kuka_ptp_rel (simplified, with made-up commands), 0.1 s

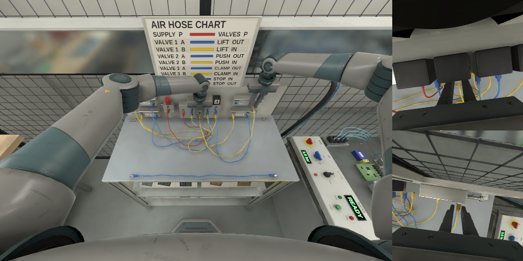R joints 93 38 -112 77 92 -66 38, 733 -317 173, 10 0 -99, 1 -100 0, 21. L joints 79 3 -105 58 83 -67 58, 730 -23 80, 11 -1 -99, 0 -100 1, 21. Torso joints 872. Base. Head 0 53. Camera 133 -2 739, 60 0 -80, 0 -100 0

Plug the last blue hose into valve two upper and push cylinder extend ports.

R: PTP_REL {A1 0.04, A2 0.04, A3 0.02, A4 0.02, A5 0.03, A6 -0.06, A7 -0.03}
L: PTP_REL {A1 0.04, A2 -0.04, A3 0.03, A4 -0.02, A5 0.03, A6 -0.06, A7 0.00}
L: GRIP(26.2)
SET_base({forward -0.4, left 0.1, turn_left -0.01})
